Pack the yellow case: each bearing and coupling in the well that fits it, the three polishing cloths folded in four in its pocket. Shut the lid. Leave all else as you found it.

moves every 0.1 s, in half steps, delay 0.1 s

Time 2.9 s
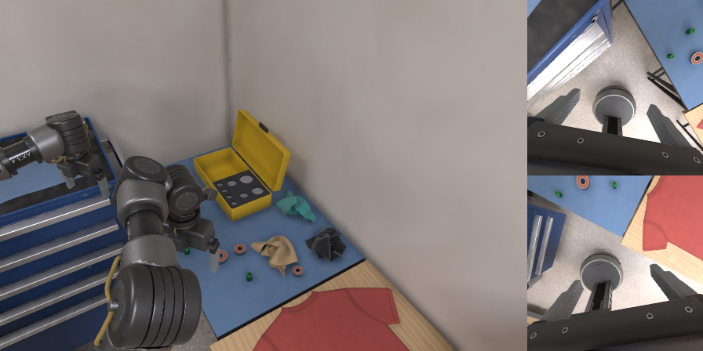C541 R465678380500600500594500467110e468615316 L381691449500600500594500466110e347636395

hold
R500498500 L500498500
R500490500e500492500 L500490500e500492500
R500482500e500482500 L500480500e500480500
R498472499e502472501 L500472500e498470501
R499464498e502464501 L498464499e499464502
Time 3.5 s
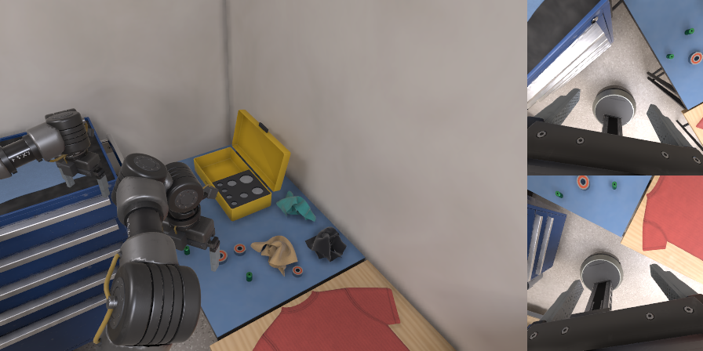C541 R465675381500600500594500466110e468612316 L381688449500600500594500467110e347632395

R500456500e498456499 L500456500e502458501
R500448500e494452500 L500448500e504452495
R500444500e489450501 L501444498e496446493
R500446500e494452500 L498446499e493446494
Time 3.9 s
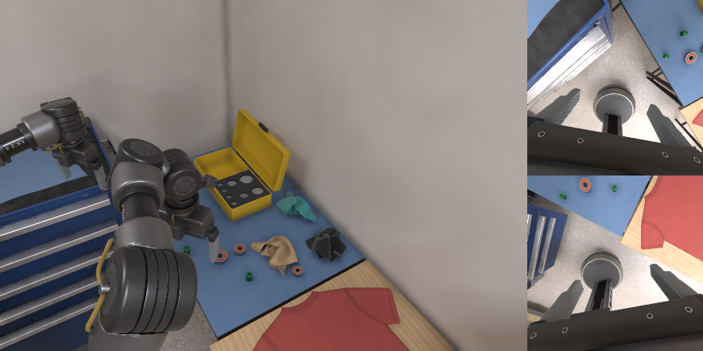C541 R465665380500600500594500466110e467602316 L381679449500600500594500466110e347623394

R498450499e498452499 L498448499e494448498
R498454499e502454501 L499454502e499454502
R500452500e500454500 L502452501e498452499
R502450501e498452499 L502452501e500452500
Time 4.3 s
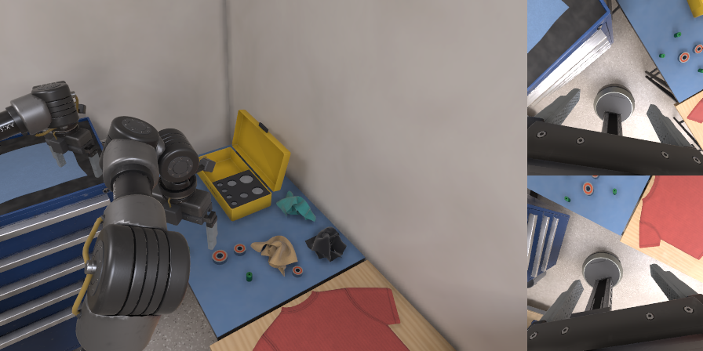C541 R465655380500600500594500466110e467592316 L381668449500600500594500466110e347612394

R500452500e498452499 L500450500e500452500
R499452498e500454500 L498452499e500454500
R501452498e500454500 L500452500e498452499
R500450500e500454500 L500452500e498452499
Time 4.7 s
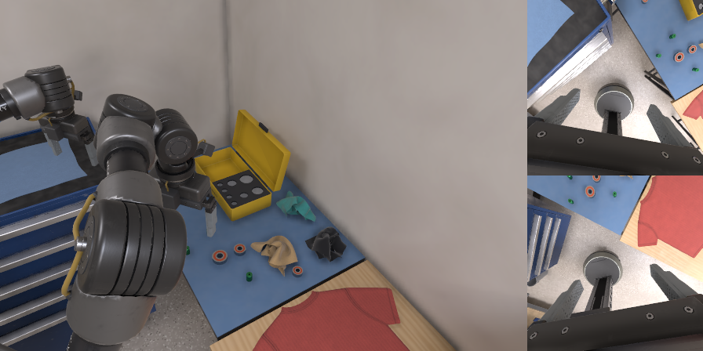C541 R465645380500600500594500466110e467582316 L381658449500600500594500466110e347602394

R500452500e498452501 L500450500e500452500
R500452500e500454500 L500450500e500454500
R500452500e500452500 L500452500e500454500
R500452500e502454501 L500454500e500454500
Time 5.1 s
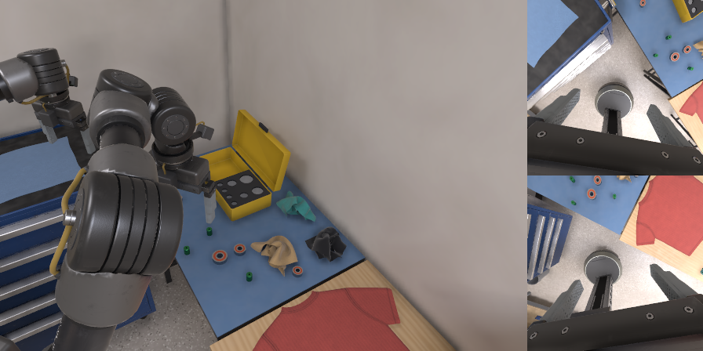C541 R465636380500600500594500466110e467575316 L381650449500600500594500466110e347595394

R500454500e502454501 L499454502e502456501
R500454500e500454500 L499452502e500454500
R500452500e498452499 L500450500e500452500
R498452499e500452500 L500450500e500452500
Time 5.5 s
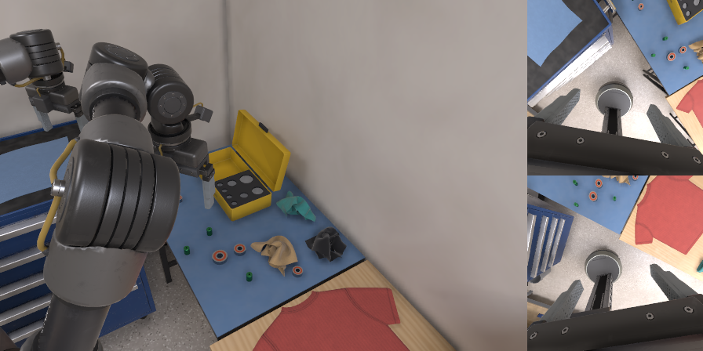C541 R465625380500600500594500466110e467563316 L381639449500600500594500466110e347582394

R498452499e500454500 L498452499e500454500
R500450500e498454499 L500452500e498452499
R500450500e498452499 L500452500e498452499
R500454500e502454499 L500454500e504456501
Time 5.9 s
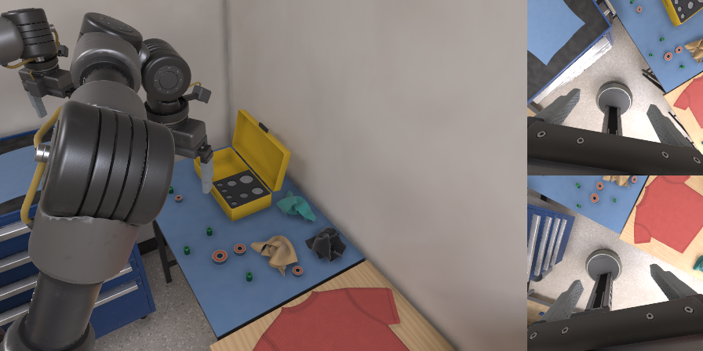C541 R465617380500600500594500466110e467555316 L381630449500600500594500466110e347575394

R500462500e511458499 L500462500e506464508
R500472500e511466499 L500470500e502470509
R500482500e506478500 L500480500e499478504
R500490500e500490500 Le498488499
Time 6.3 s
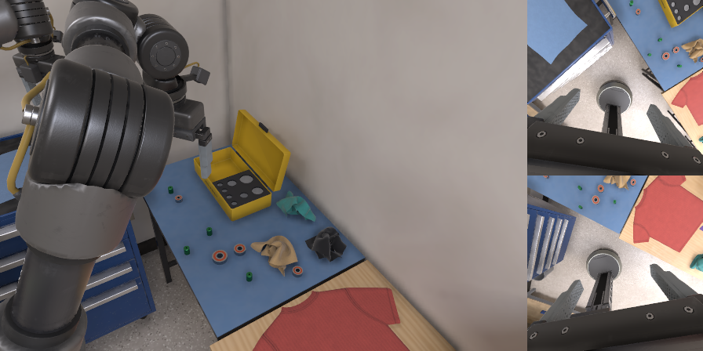C541 R465608380500600500594500466110e469545316 L381622449500600500594500466110e347566396

hold
hold
hold
hold
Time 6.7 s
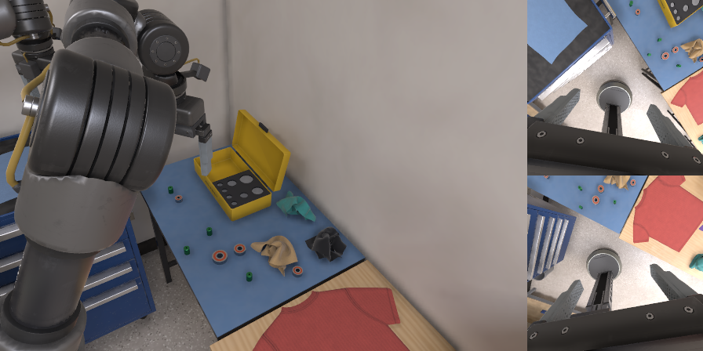C541 R465608380500600500594500466110e469545316 L381621449500600500594500466110e347566396

B501500500
L500498500 B509500502
B521500506
B534500510
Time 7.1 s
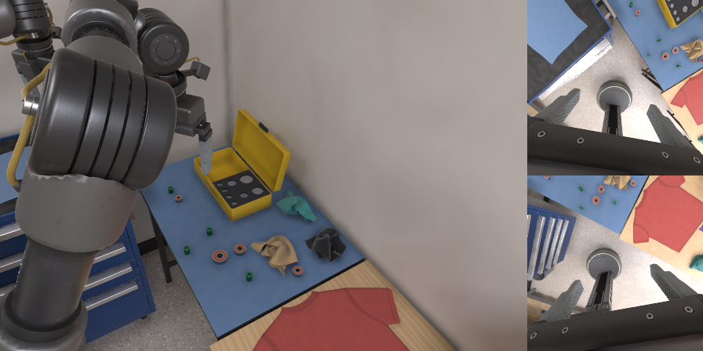C541 R465607382500600501594500467110e469545317 L381620450500600500594500467110e347566397

B545501513
B554501516
B561501517
B564501517
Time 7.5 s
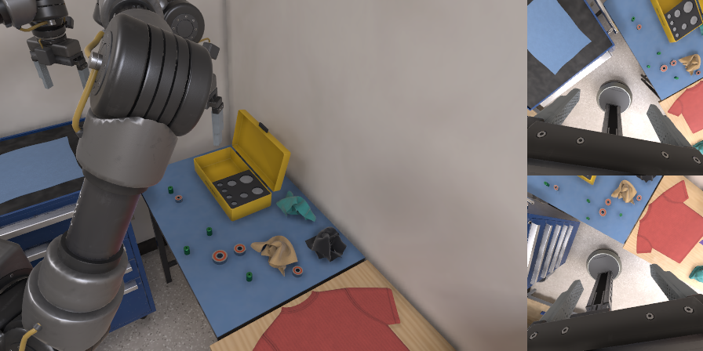C541 R469608410500600500596500471110e475545345 L382621474500600500596500471110e350566419

B564501518
B562501518
B556501516
B547501513
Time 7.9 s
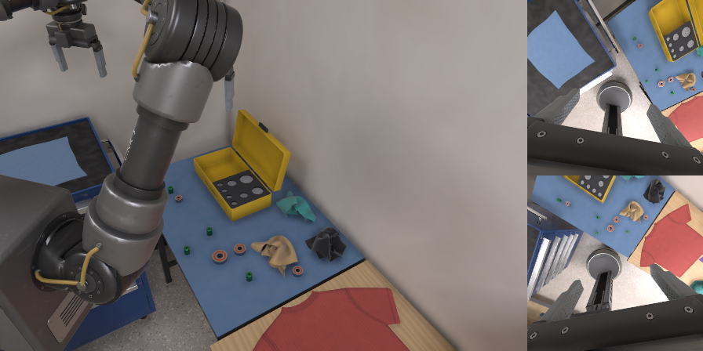C541 R471608439500600500597500476110e481545375 L381621499500600500597500476110e352566442

B536500510
B524500506
hold
B503500495
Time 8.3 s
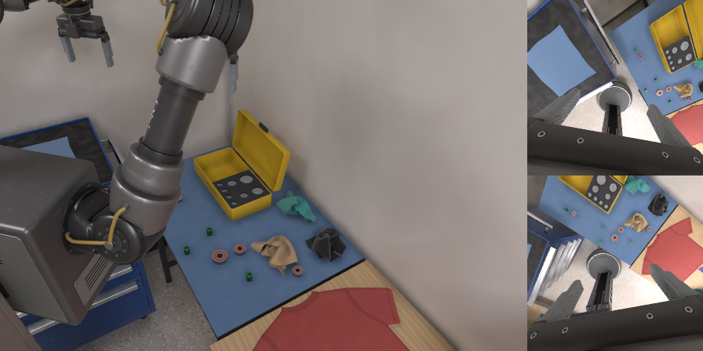C541 R472608453500600499598500478110e483545388 L380622511500600499598500478110e353566452

B503500484
B507500472
R505502504 L505502505 B510500460
L508506510 B512500450
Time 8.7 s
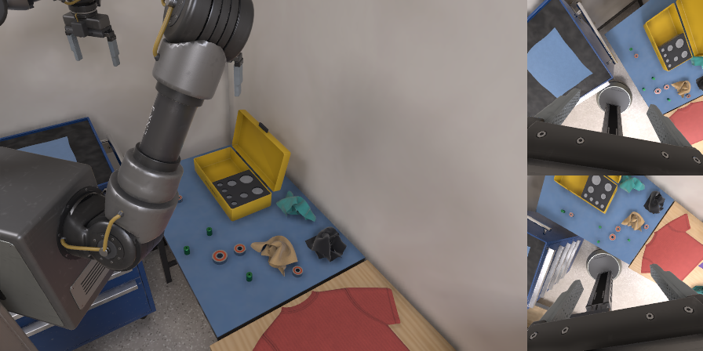C541 R476607447500600500596500473110e484545385 L388620510500600500596500473110e357565454

L509504505 B515499440
B517499432
R502498492 B518499426
B519499422
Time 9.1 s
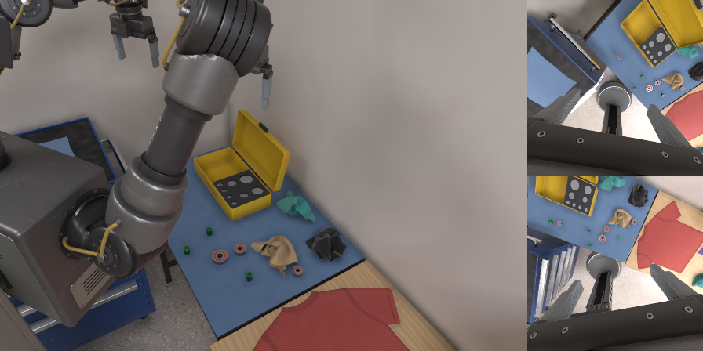C541 R496608433500600500589500454110e490545368 L423621513500600500589500454110e381566464

R501500498 L501498498 B520498419
B521498417
B520498419
B520498421
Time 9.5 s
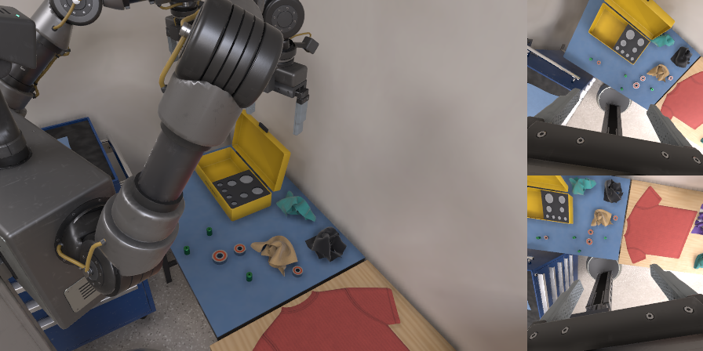C541 R513608411500600500575500434110e492545350 L461621506500600500575500434110e409566468

B518499426
B517499431
B515499439
B514499447
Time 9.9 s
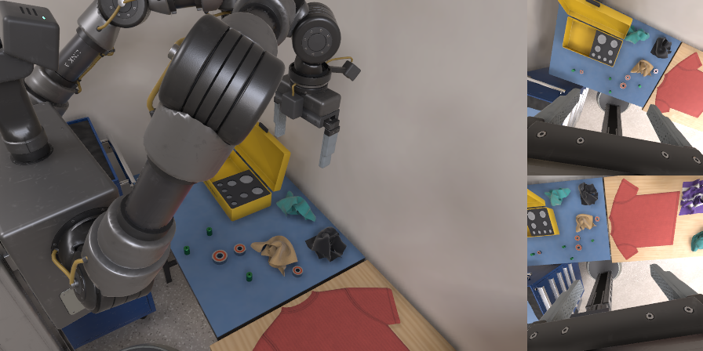C541 R523608389500600500560500420110e491545334 L491621493500600500560500420110e433566466

R497498503 L497500503 B511499457
B508499469
L495500503 B505500480
R495498503
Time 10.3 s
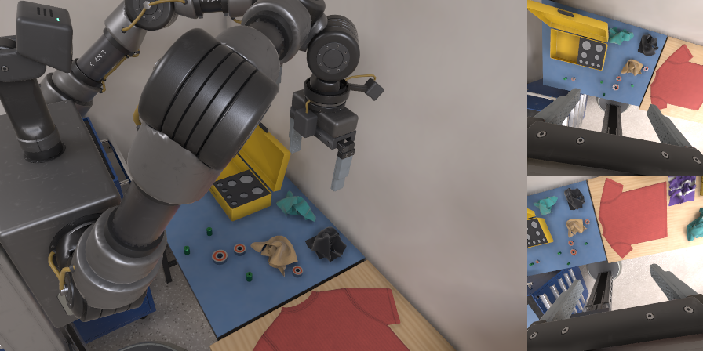C541 R527608378500600500552500415110e489545326 L505621485500600500552500415110e444566464

L495498505
hold
hold
L501500498
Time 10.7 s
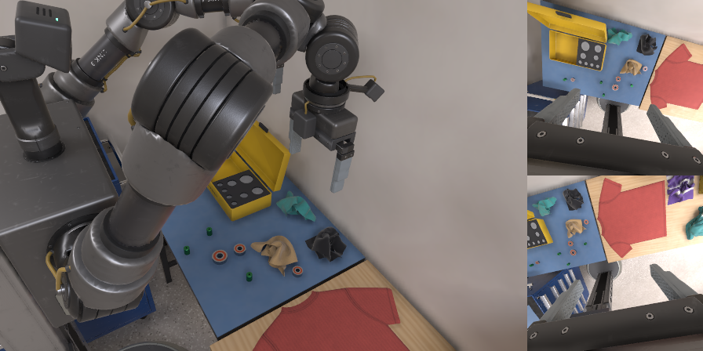C541 R526607379500600500552500415110e489545326 L505621485500600500552500415110e444566464

hold
hold
hold
hold
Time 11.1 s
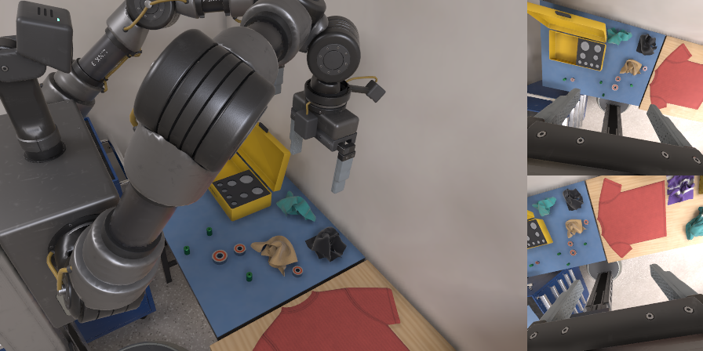C541 R527608378500600500552500415110e489545326 L505621485500600500552500415110e444566464

hold
hold
L500502500
L502508501501502502500
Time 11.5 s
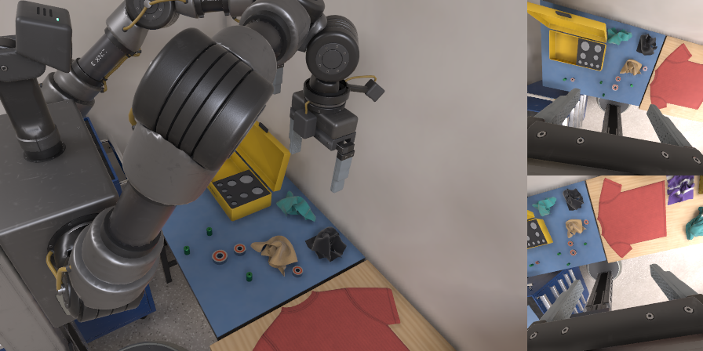C541 R527607379500600500552500415110e489545326 L505621485500600500552500415110e444566465

L503522505501506502500
L504538509503510505500
L506556514504516507500
L511574513504520509500
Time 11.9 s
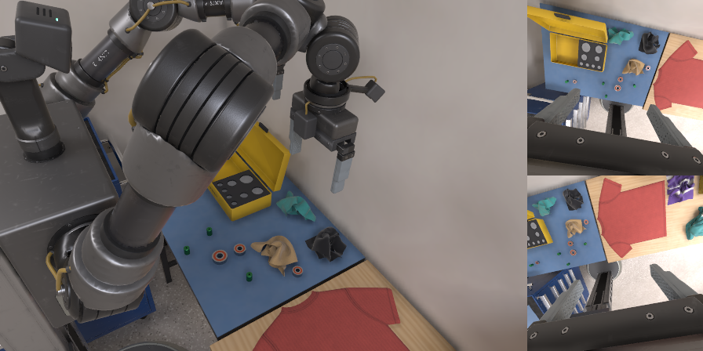C541 R526607378500600500552500415110e489545326 L506628486497600502546503411110e446569466

L513590514506526510500
L515604513506530510500
L516620509504536509500
L516632502502538507500
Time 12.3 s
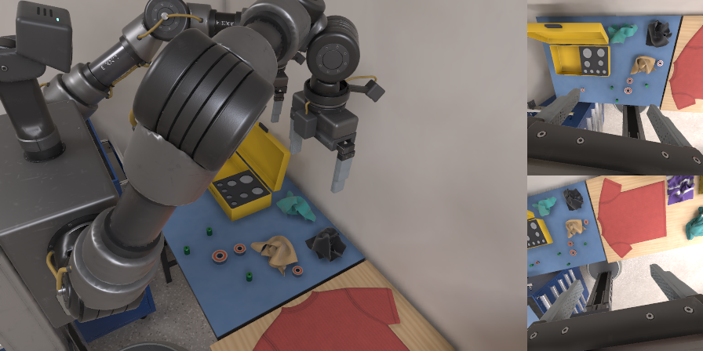C541 R527607378500600500552500415110e489545326 L509649489490599507526509404110e452579472

L517646492503542505500
L518658480499546502500
L520664466497548497500
L518670449494550492500e524602540
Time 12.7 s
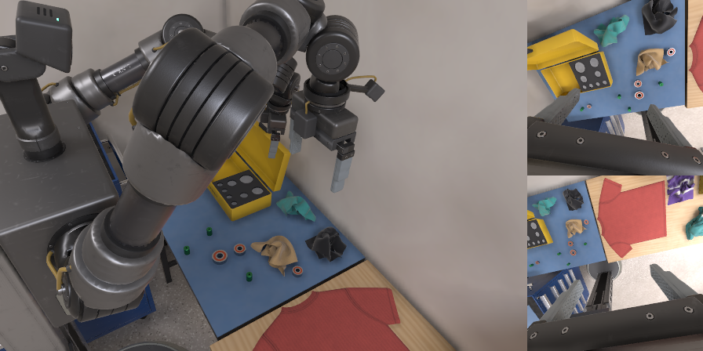C541 R527607379500600500552500415110e489545326 L512681486490599510495509401110e457594479

L516672428491550487500e518610540
L512668410486546482500e513616537
L511658393482542474500e505622535
L505646377479538469500e496628536
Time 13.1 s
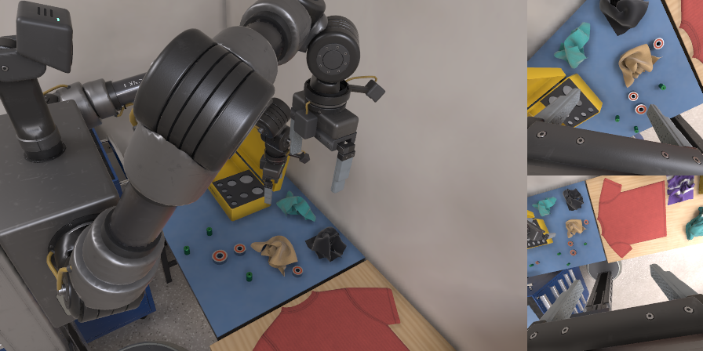C541 R527608379500600500552500415110e489545326 L515711471501600504466504406110e460612485

L500626365479530465500e490632528
L497606360478520461500e479636525
L495582362476512458500e469638521
L491558369476502458500e458640517
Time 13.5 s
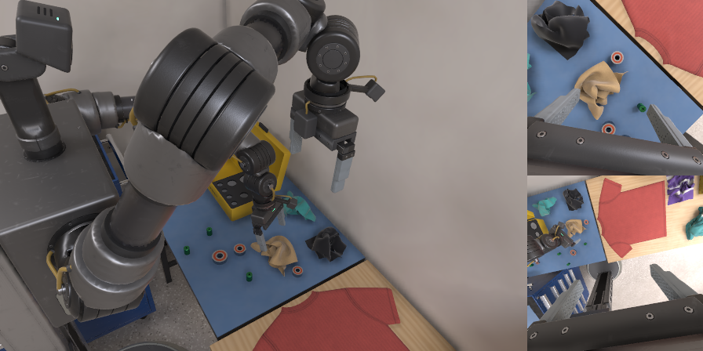C541 R527607379500600500552500415110e489545326 L515736444525596488450502414110e459638490

L487536382478490461500e449640511
L484518406480480461500e438636506
L482504429482472466500e430632499
L482490452485464471500e424624491
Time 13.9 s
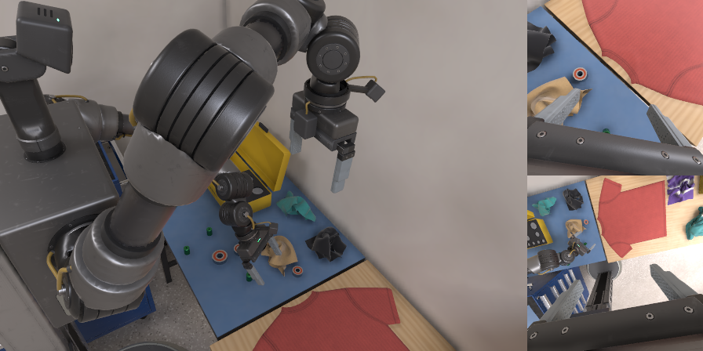C541 R527607379500600500552500415110e489545327 L513743422551583478457502410110e450666492

L486472467488460476500e423618479
L495454480489460478500e424606467
L504444495490460483500e427598455
L502444517492460492500e429588447
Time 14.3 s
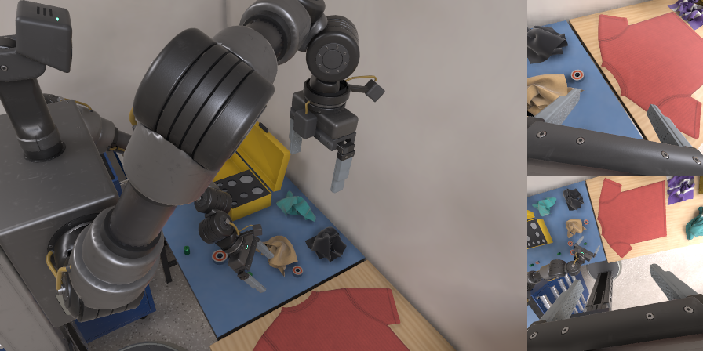C541 R527607379500600500552500415110e489545326 L511736416568572488483499401110e435690487

L493456542494460500500e432578446
L479472561495458509500e432566446
L463492573497458518500e433556448
L447508579497462524500e436546453
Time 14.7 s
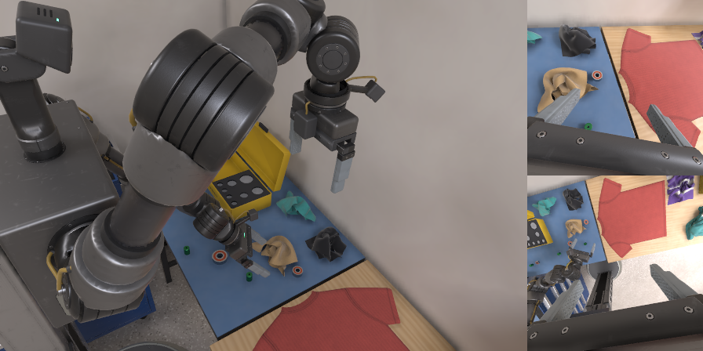C541 R527607379500600500552500415110e489545326 L507729427565576507516495401110e415710472

L436520576496466528500
L428528572494468529500
L422534564493472531500
L419536554493476531500e447522467
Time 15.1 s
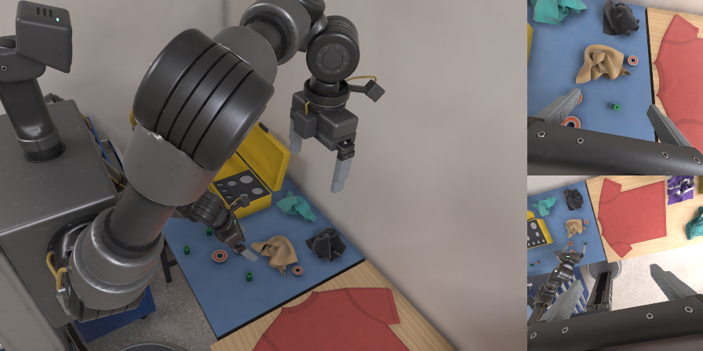C541 R527607379500600500552500415110e489545326 L494734440548587514535496407110e406716464

L420532542492482529500e454516473
L424530535491484526500
L434526528491486525500
L447520521495490519500
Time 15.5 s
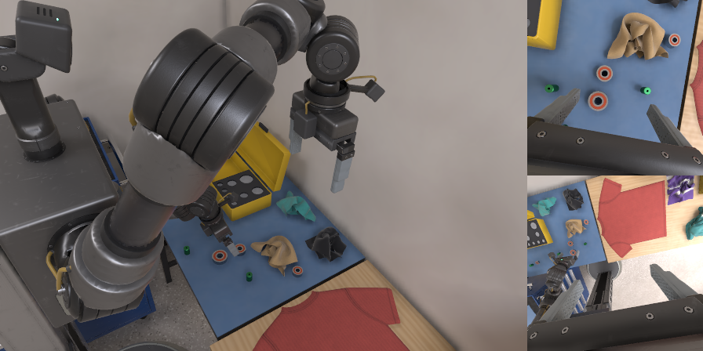C541 R526607379500600500552500415110e489545326 L478740448528595513547498412110e395720457

L459516514496494515500
L471510509497496510500
L484504504498496506500
L495502503499498502500
